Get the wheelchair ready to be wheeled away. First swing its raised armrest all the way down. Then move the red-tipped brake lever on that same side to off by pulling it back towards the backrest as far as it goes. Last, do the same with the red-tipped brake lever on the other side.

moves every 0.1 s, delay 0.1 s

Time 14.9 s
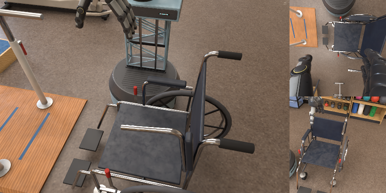C548 R467595421500600501598500479152t500408676i530590678m500590678r470590678e480499533

hold
R504502497498498501500t500503500i500497500m500497500r500497500
R509504493494496503500t500507500i500493500m500493500r500493500
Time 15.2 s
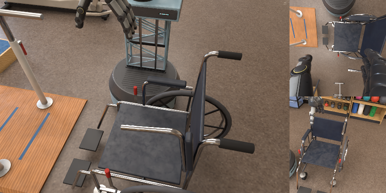C548 R467595421500600500598500480152t500408676i530590678m500590678r470590678e480499533

R517508487490493506500t500510500i500490500m500490500r500490500
R522511482486489509500t500510499i500490499m500490499r500490499
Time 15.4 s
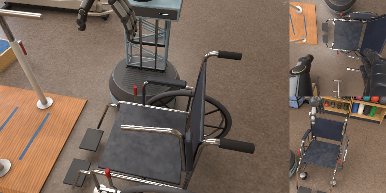C548 R469596418497600495599502483149t500413677i530585679m500585679r470585679e481499533

R526514478483486510500t500509499i500490499m500490499r500490499
R527514477483485510500t500508500i500490500m500490500r500490500
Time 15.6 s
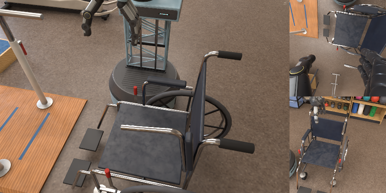C548 R474599414492598484599507492135t500419676i530578678m500578678r470578678e484497535

R527513477484484510500t500507500i500490500m500490500r500490500
R527515476484482509500t500507500i500489500m500489500r500489500
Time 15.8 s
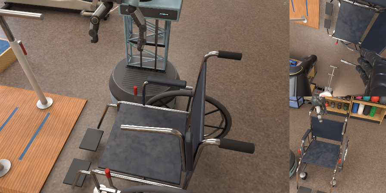C548 R480602409487595472599514501125t500423676i530572678m500572678r470572678e486496537

R529516475484480509500t500507500i500488500m500488500r500488500
R529517473485478510500t500507499i500495500m500495500r500495500
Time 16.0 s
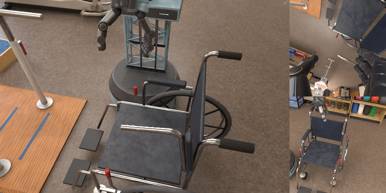C548 R485605404486591460597521513114t500427676i530565678m500565678r470565678e488496538

R531519470486476510500t500508499i500495500m500495500r500495500
R531521469487475510500t500509500i500497500m500497500r500497500
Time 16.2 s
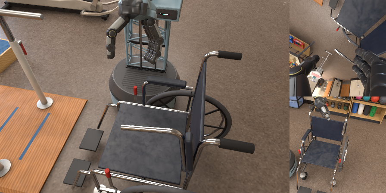C548 R492608397487585449592530526106t500431676i530561678m500561678r470561678e490497536

R530522468489475510500t500499500i500498500m500498500r500498500
R530522467492474511500t500508501i500493500m500493500r500493500
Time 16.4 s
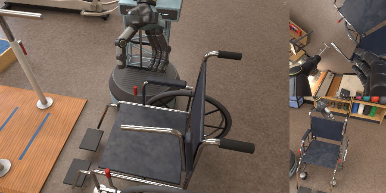C548 R499613391491579440584539539100t500436676i530559678m500559678r470559678e491498532

R528523465494475514500t500501500i500499500m500499500r500499500
R526524465496476516500t500505500
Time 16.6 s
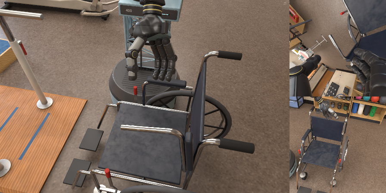C548 R505618383496576435571547552096t500437676i530556678m500556678r470556678e492501526

R525525466497478519500
R518526467499482521500
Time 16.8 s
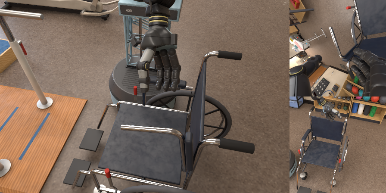C548 R511623376498574433555556561095t500439676i530557678m500557678r470557678e494505519

R513522472500487520500
R506518478500493517500
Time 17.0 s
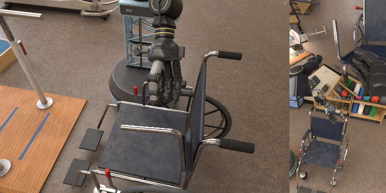C548 R514628370495574433538564567094t500440676i530557678m500557678r470557678e499510512

R502511487499497511500
R501504495499499505500
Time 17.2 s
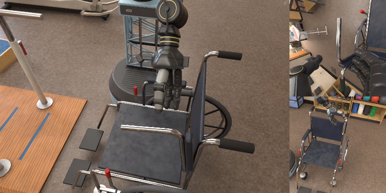C548 R515632366490573432528567569094t500440676i530557678m500557678r470557678e504514507

hold
hold
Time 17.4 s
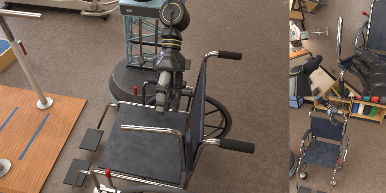C548 R515632365489572432526568568094t500440676i530557678m500557678r470557678e507515505

R500501499t500499500i500499500m500499500r500499500
R499508495t500503500i500496500m500496500r500496500
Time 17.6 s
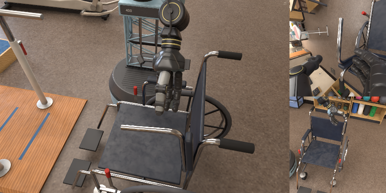C548 R515632365489572432526568568094t500440676i530557678m500557678r470557678e507515506

R498515490t500506500i500492500m500492500r500492500
R497519485t500510500i500490500m500490500r500490500
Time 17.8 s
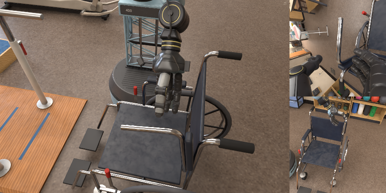C548 R515634364489572432526568568092t500440676i530555678m500555678r470555678e507515504

R497519484t500510500i500489500m500489500r500489500
R496517485t500509500i500489500m500489500r500489500
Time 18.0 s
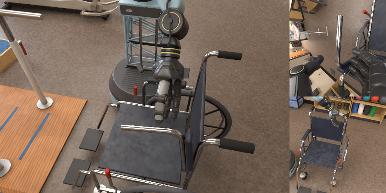C548 R514638360489572432526568568080t500446676i530549678m500549678r470549678e508519501

R498515487t500510500i500488500m500488500r500488500
R498511490t500511500i500488500m500488500r500488500
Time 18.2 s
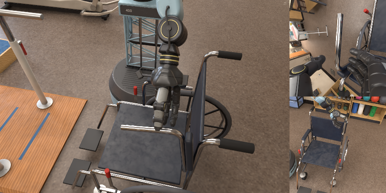C548 R514642357489573432526568568068t500451676i530543678m500543678r470543678e509522497

R498508493t500512500i500488500m500488500r500488500
R499503496t500512500i500489500m500489500r500489500
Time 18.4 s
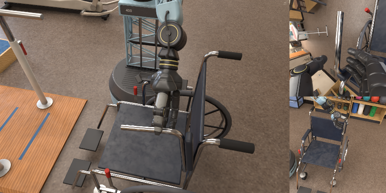C548 R513645355489572432526568568055t500457676i530535678m500535678r470535678e509524495

Rt500512500i500495500m500495500r500495500
R500500500t500506500i500496500m500496500r500496500
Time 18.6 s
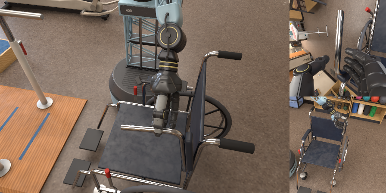C548 R513645354489572432526568568042t500464676i530529678m500529678r470529678e509525494

Rt500506499
R500500500t500505498i500496499m500496499r500496499
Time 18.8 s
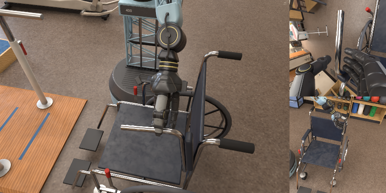C548 R513645355489572432526568568036t500468676i530527678m500527678r470527678e509525494

Rt500504500i500498500m500498500r500498500
Rt500504500i500495500m500495500r500495500
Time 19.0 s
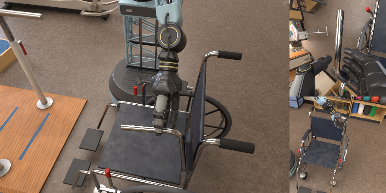C548 R513645355489572432526568568031t500471675i530526678m500526678r470526678e509525494

Rt500503501
Rt500504500i500496500m500496500r500496500
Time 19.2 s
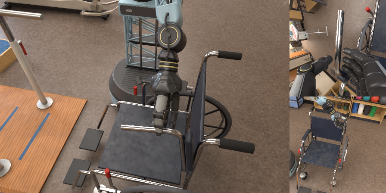C548 R513645354489572432526568568028t500473676i530524678m500524678r470524678e509525494

Rt500505500i500495500m500495500r500495500
Rt500505500
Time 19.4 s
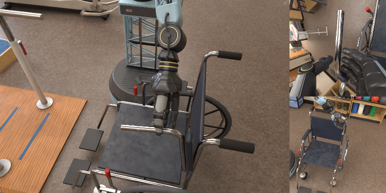C548 R513645355489572432526568568023t500475676i530521678m500521678r470521678e509525494

Rt500505500i500495500m500495500r500495500
Rt500505500i500501500m500501500r500501500
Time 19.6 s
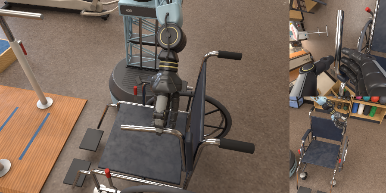C548 R513645355489572432526568568018t500478676i530519678m500519678r470519678e509525494

Rt500501500i500499500m500499500r500499500
Rt500509496i500494498m500494498r500494498
Rt500517492i500488496m500488496r500488496
R499500500t500522490i500486495m500486495r500486495
R495501501499500498500
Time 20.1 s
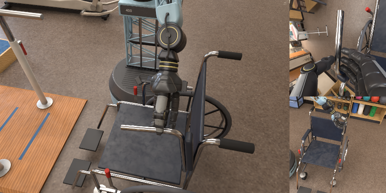C548 R513645355489572432526568568015t500480675i530518678m500518678r470518678e509525494

R490503502499500496500m500487495r500487495
R482508503499500493500
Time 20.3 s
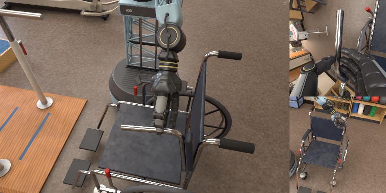C548 R513645355490572432526568568014t500481675i530517678m500518678r470518678e509525494

R474513505498500490500
R467519506497500486500
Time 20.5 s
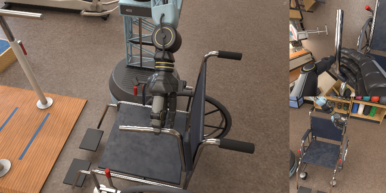C548 R511646355493572431529568568014t500481675i530517678m500518678r470518678e507525494

R464523507496500483500
R460529507496500481500e483513487
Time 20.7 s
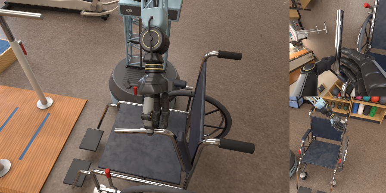C548 R505650356500571430536566566014t500481675i530517678m500518678r470518678e507525493

R461533507496500481500e469518482
R461537507496500480500
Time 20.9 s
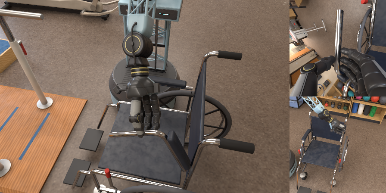C548 R497655358509569428545562564014t500481675i530517678m500518678r470518678e504528491

R465539506495500480500
R468541505495500480500
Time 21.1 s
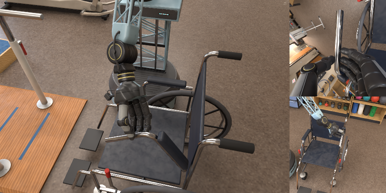C548 R490662360518565426553557563014t500481675i530517678m500518678r470518678e496532487

R471543504496500480500
R474546503496500480500
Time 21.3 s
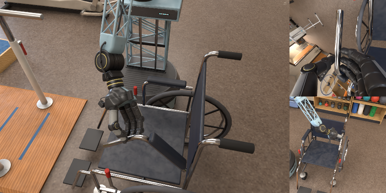C548 R484670361527559424561551561014t500481675i530517678m500518678r470518678e488539482

R478547502495500479500
R482548502495500479500
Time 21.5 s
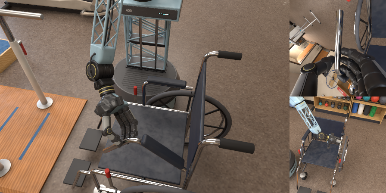C548 R479679362535553423568543560014t500481675i530517678m500518678r470518678e479547477

R485549501495500480500
R489548500495500481500
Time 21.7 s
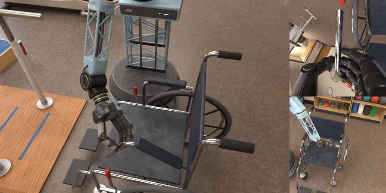C548 R475689363542545421574534559014t500481675i530517678m500518678r470518678e469559473

R492547499495500481500
R496543498496500482500
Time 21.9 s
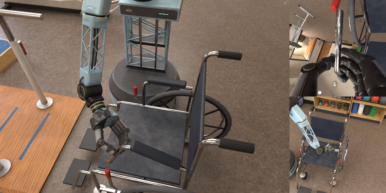C548 R473699363548536420578525558014t500481675i530517678m500518678r470518678e462572470

R498539498496500484500e475559496
R501533497496500487500e479552499
